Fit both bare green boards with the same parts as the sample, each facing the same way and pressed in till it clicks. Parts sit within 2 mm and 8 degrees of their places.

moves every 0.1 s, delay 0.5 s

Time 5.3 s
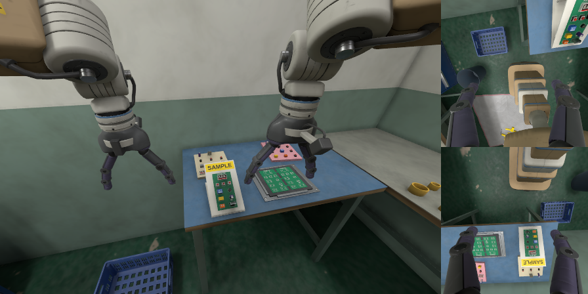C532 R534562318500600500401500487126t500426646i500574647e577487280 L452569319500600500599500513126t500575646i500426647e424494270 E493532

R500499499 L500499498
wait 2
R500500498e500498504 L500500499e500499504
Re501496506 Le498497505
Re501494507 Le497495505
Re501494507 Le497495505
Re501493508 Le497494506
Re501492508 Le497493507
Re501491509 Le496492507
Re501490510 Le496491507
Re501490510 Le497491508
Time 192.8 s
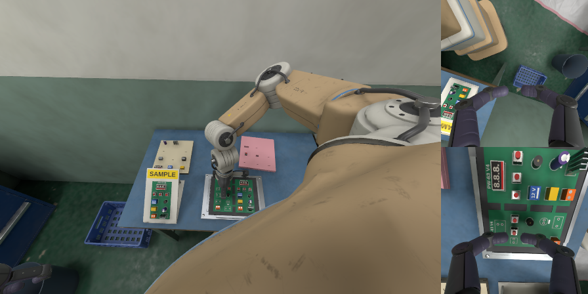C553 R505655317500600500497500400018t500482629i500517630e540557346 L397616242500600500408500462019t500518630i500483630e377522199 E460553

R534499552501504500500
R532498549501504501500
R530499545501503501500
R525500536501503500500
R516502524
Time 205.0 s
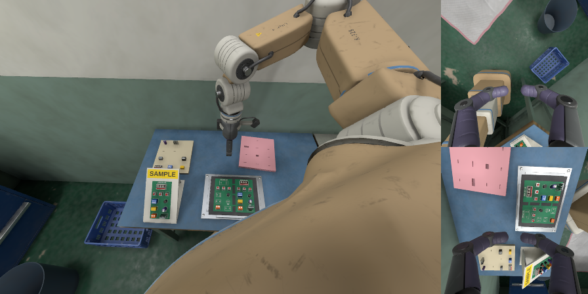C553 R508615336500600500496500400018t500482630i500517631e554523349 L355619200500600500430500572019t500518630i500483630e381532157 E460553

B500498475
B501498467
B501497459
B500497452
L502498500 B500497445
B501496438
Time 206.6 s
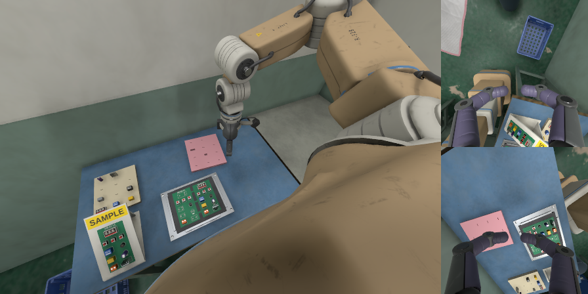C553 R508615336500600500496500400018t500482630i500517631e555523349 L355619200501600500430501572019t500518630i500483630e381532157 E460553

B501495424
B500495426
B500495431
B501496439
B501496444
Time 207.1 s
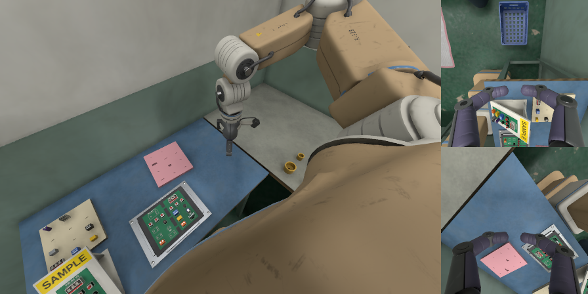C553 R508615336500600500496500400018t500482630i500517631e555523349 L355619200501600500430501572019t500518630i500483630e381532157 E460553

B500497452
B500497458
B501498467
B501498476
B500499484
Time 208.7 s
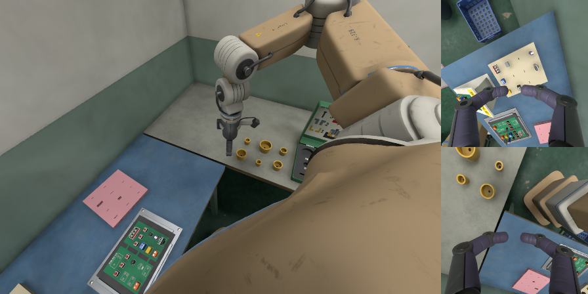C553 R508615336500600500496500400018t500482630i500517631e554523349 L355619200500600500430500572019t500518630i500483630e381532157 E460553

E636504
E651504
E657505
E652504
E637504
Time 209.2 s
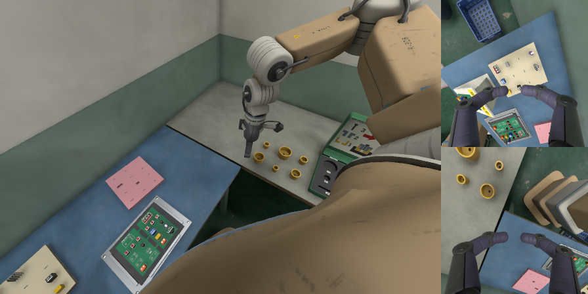C553 R537615330500600500468500405018t500482630i500517631e586523330 L352619242500600500453500588019t500518630i500483630e365532194 E476553

E616503
E585503
E550502
hold
hold
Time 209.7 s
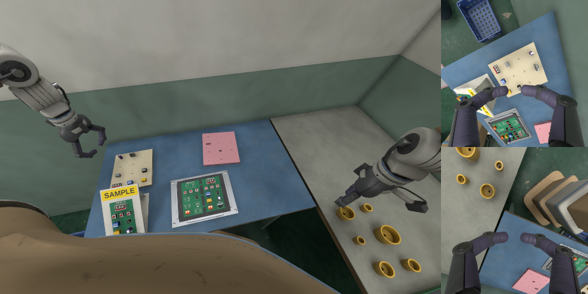C554 R597615274500600500410500457018t500482630i500517631e631522238 L406618347500600500532500595019t500518630i500483630e380531304 E523554

hold
hold
hold
hold
L501504495500506500500t500502500i500498500
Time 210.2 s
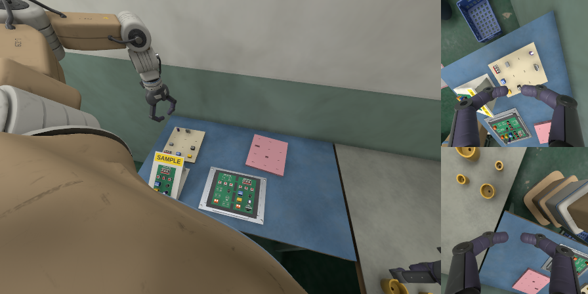C555 R606614244500600500401500486018t500482630i500517631e627522200 L444618370500600500558500581019t500518630i500483630e407531337 E540555

L502512490500513500500
L504524483500524500500i500498500
Re500500501 L507533478501535500500e501515502
L508541473501543500500e504519503
Re500500501 L508544471500546499500e506520504
L508543471500545499500
L507539474501540499500
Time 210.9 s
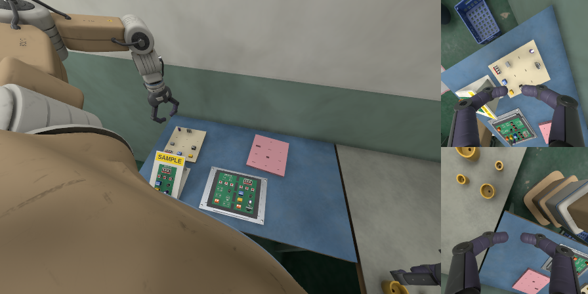C555 R606614243500600500401500486018t500482630i500517631e627522200 L445622367500600499569501573022t500520630i500481630e407532337 E540555

L505530481501529499500
L504521487500519499500e505512502
L502510493500509499500
hold
hold
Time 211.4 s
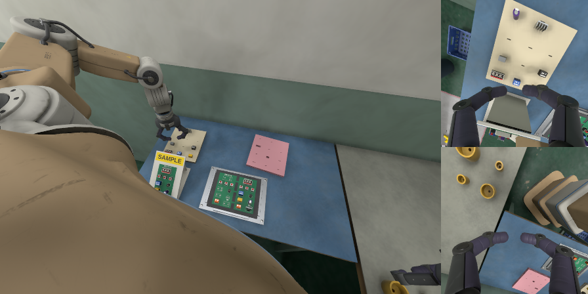C555 R606615243500600500401500486018t500482630i500517631e627522200 L450645354499600500600501503023t500520630i500481630e411542340 E540555

hold
hold
hold
L500499500
hold
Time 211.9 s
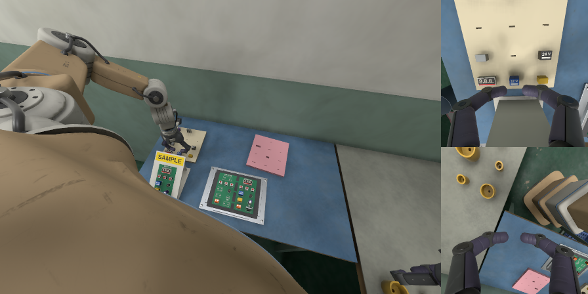C555 R606615243500600500401500486018t500482630i500517631e627522200 L451653350500600500598500479023t500520630i500481630e413545340 E540555

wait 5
L500504499
L500509499
L500511498
L499510498
L500507499
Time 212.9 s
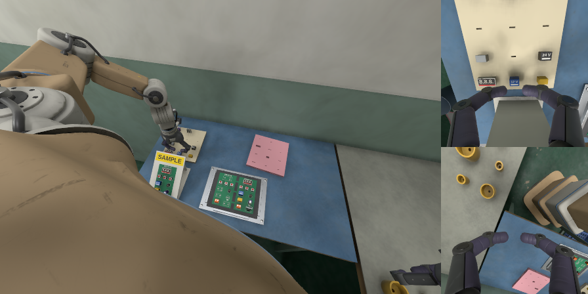C555 R606615243500600500401500486018t500482630i500517631e627522200 L451653350500600500598500479023t500520630i500481630e413545340 E540555

L500504499
hold
hold
hold
Lt500494500i500505500
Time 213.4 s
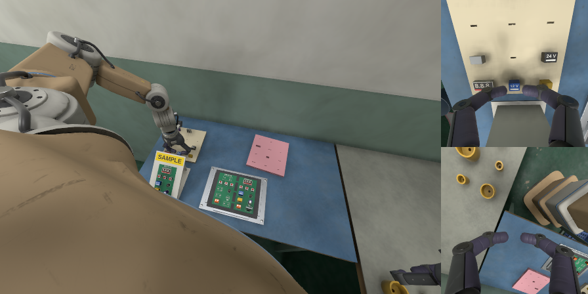C555 R606615243500600500401500486018t500482630i500517631e627522200 L451659350500600500598500479023t500520630i500481630e415548341 E540555

hold
hold
Lt500502500i500501500
Lt500496497i500510495
Lt500489493i500520488
Lt500483489i500525482
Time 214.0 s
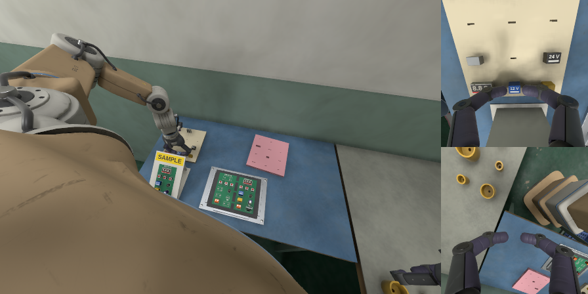C555 R606615243500600500401500486018t500482630i500517631e627522200 L451660350500600500598500479018t500518630i500482630e415548341 E540555

Lt500484490i500523484
Lt500483489i500525483
hold
hold
hold
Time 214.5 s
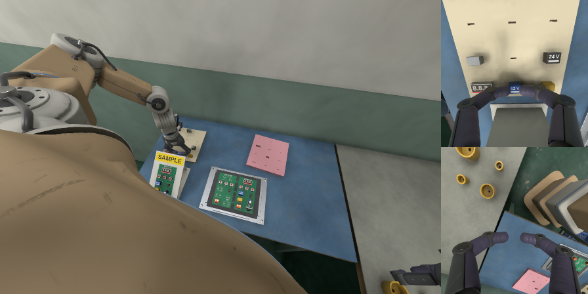C555 R606615243500600500401500486018t500482630i500517631e627522200 L451660350500600500598500479013t500516629i500486630e415548341 E540555

L500488499
L501478499
L504475499
L510479497
L524484493
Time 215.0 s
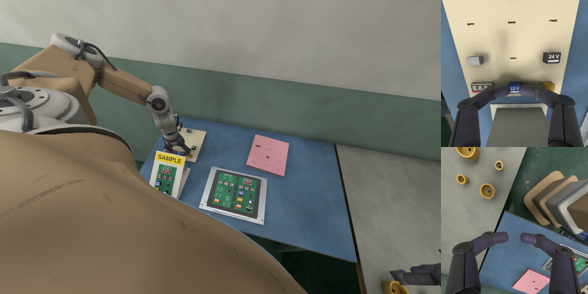C555 R606615243500600500401500486018t500482630i500517631e627522200 L451660350500600500598500479013t500515629i500485630e415548341 E540555

L538489488
L550487481500501500500e544499518
L555484474
L554487466
L548495460
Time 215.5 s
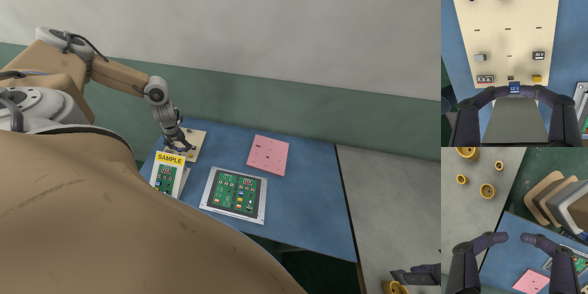C555 R606614243500600500401500486018t500482630i500517631e627522200 L456649349500600500598500479013t500515629i500485630e415545342 E540555

L544504453
L538510450499501500500
L530511450
L523511451e551517487
L514514462
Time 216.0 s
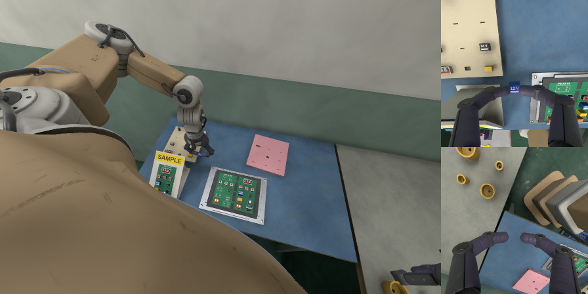C555 R605614243500600500401500486018t500482630i500517631e626522200 L483644334500600501598500478013t500515629i500485630e440546349 E540555

L508516476
L502515489
L499512497
L498507500
hold
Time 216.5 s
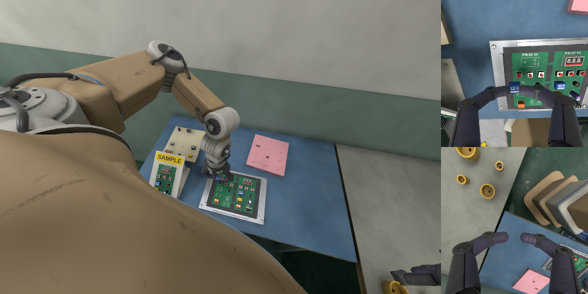C555 R605615243500600500401500486018t500482630i500517631e626522200 L498651310500600500597500477013t500515629i500485630e467555345 E540555

hold
hold
hold
hold
hold
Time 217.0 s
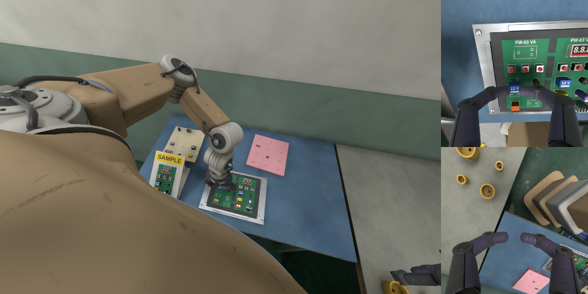C555 R605614243499600500401499486018t500482630i500517631e626522200 L499657308500600500597500477013t500515629i500485630e469560343 E540555

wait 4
L499500500
L499501500500501500500
L499502500
L499502500
L498503500
L498503499
hold
hold
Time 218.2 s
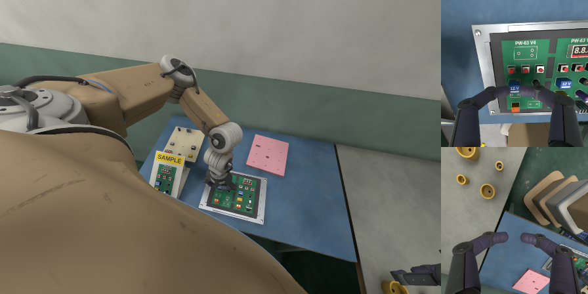C555 R605615243499600500401499486018t500482630i500517631e626522200 L499657308500600500597500477013t500515629i500485630e469560343 E540555

hold
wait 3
L498500500
hold
hold
L498502500
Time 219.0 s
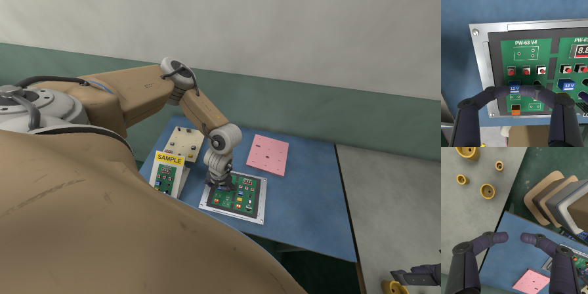C555 R605615243499600500401499486018t500482630i500517631e626522200 L499659308500600500597500476013t500515629i500486630e469561343 E540555

L498505500
L498506500
L498507500t500484491i500526482
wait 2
L498503499
L497500499
L498500499
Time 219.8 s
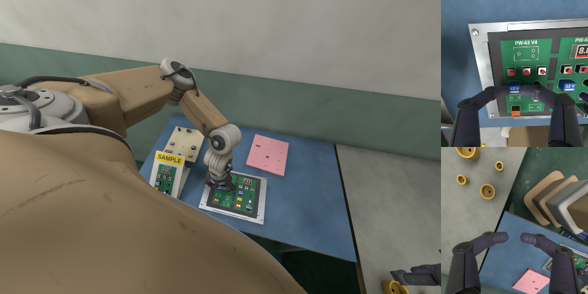C555 R605615243499600500401499486018t500482630i500517631e626522201 L499660308500600500597500476013t500515628i500485630e468562343 E540555

L498500499
hold
hold
L499499499
hold
hold
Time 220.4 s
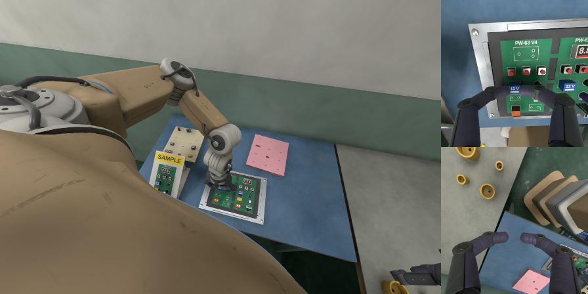C555 R605615243499600500401499486018t500482630i500517631e626522200 L499659308500600500597500476013t500515629i500486630e468562343 E540555

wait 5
Lt500488493i500519488
Lt500496498i500506497
L498500499t500501500i500499500
Lt500504500i500497500
Lt500506500i500494500
Lt500506501i500494500
Li500496500
Lt500500501i500499500
Lt500499500
L499498500
L499496500
L499489500
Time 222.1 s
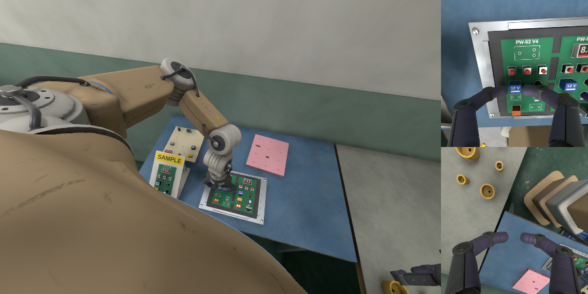C555 R605614243499600500401499486018t500482630i500517631e626522200 L499659308500600500597500476025t500522630i500480631e469562343 E540555

L499483501
L499481504
L498484511
L494491526
L489496541
L481499552500499500500
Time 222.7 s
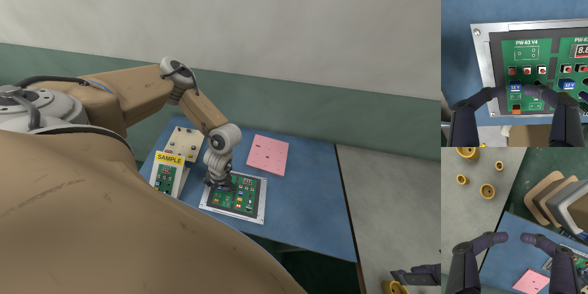C555 R605615243499600500401499486018t500482630i500517631e626522200 L499656308500600500597500476025t500521630i500480630e468559344 E540555

L471499554
L459499550
L451499543501499500500
L448499531
L451499523e456489493
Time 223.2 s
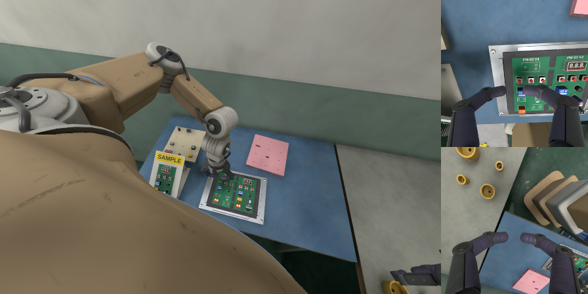C555 R605615243499600500401499486018t500482630i500517631e626522200 L495651322500600500597500477025t500521630i500480630e455552348 E540555

L464501512
L478503505
L489502502
hold
hold
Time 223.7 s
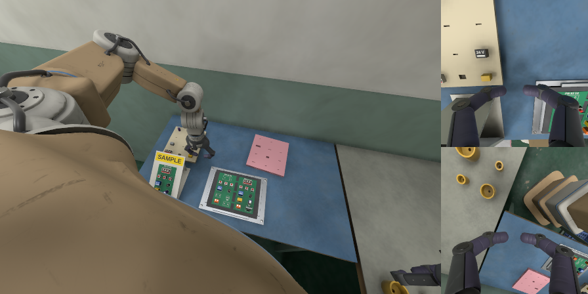C555 R605614243499600500401499486018t500482630i500517631e627522200 L472652344500600500598500478025t500521630i500480630e428547347 E540555

hold
L500498498500499500500
hold
hold
L500499499
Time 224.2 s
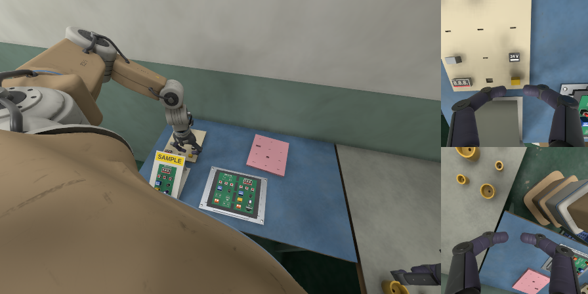C555 R606614243500600500401500486018t500482630i500517631e627522200 L464653347500600500598500478025t500521630i500480630e423546345 E540555

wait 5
L501498499
hold
hold
L500500498
L500505498
L501511499
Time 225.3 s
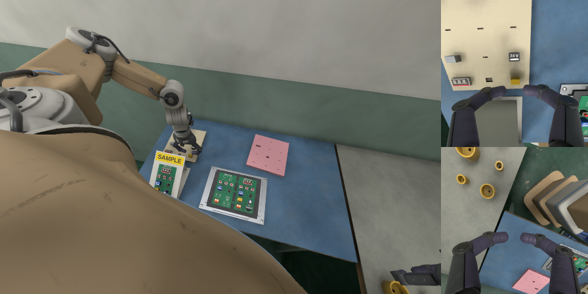C555 R606614243500600500401500486018t500482630i500517631e627522200 L464653347500600500598500479025t500521630i500480630e424546345 E540555

L500514499
L500513499
L500509499
L500505499
hold
hold
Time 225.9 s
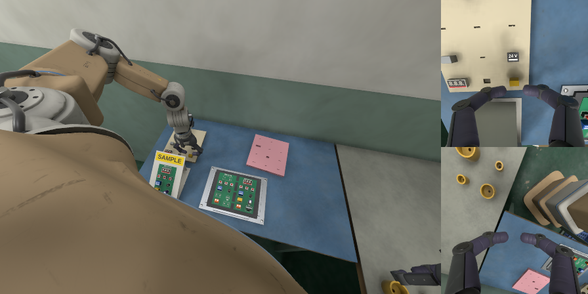C555 R606614243500600500401500486018t500482630i500517631e627522200 L465656347500600500598500479025t500521630i500480630e426549346 E540555

hold
Lt500495500i500505500
hold
Li500505500
Lt500497500i500505500
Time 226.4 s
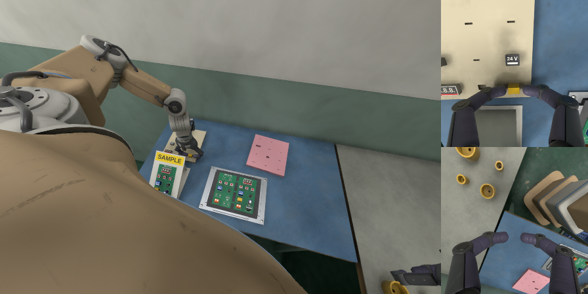C555 R606614243500600500401500486018t500482630i500517631e627522200 L465660347500600500598500479025t500521630i500480630e427550346 E540555

Li500501500
Lt500496497i500509495
Lt500490493i500519488
Lt500486489i500526481
Lt500486491i500524484
Lt500485491i500526483
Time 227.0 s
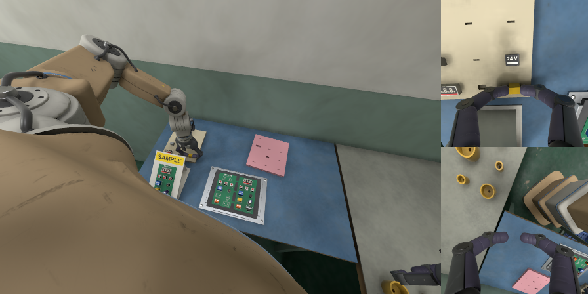C555 R606614243500600500401500486018t500482630i500517631e627522200 L465660347500600500598500479015t500516630i500484631e427550346 E540555

hold
hold
Li500526482
L500493499
L500484499
L503478498
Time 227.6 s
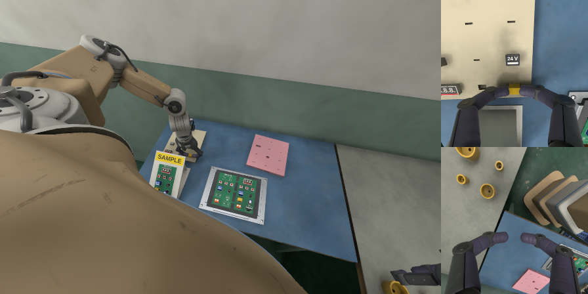C555 R606614243500600500401500486018t500482630i500517631e627522200 L465660347500600500598500479012t500515629i500486630e427550346 E540555

L506477496500501500500
L517482491
L532491484
L544498473
L550499461500501501500
